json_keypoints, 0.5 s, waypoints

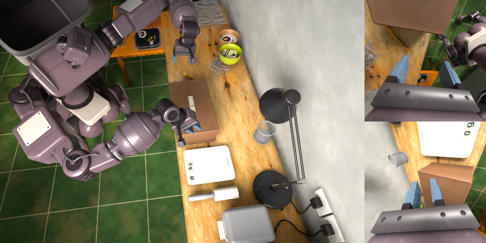R 837 114 225, 41 40 -82, -53 -63 -57, 24. L 563 382 233, -17 -13 -98, -66 -72 21, 70. Camera 1105 -272 1047, -34 39 -86, 79 61 -3
{"right": {"points": [787.8, 66.2, 324.1, 848.6, 127.6, 237.9, 825.3, 99.6, 212.9]}, "left": {"points": [583.6, 397.5, 350.6, 533.8, 349.4, 242.8, 592.8, 414.5, 223.9]}}

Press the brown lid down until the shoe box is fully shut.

{"done": true}
